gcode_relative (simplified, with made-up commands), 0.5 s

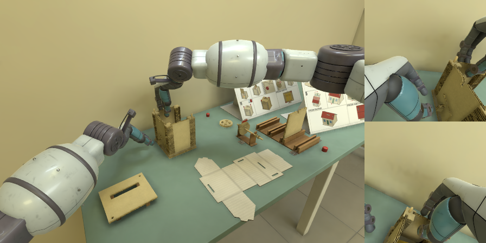R 942 73 136, 6 4 -100, 100 6 7, 22, tips 21 37 154, 30 80 155, 6 79 155. L 875 174 60, 15 -69 -70, -97 -25 5, 9, tips 21 -37 153, 23 -80 155, 9 -54 93. Base. Camera 209 265 517, 81 -30 -51, -37 -93 -6

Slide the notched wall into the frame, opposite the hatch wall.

T1 G91 G1 X-31.6 Y-57.7 Z44.0 A-0.1 B0.2 C0.3 S22.2
T2 G91 G1 X0.0 Y0.0 Z0.0 A0.0 B0.0 C0.0 S9.9
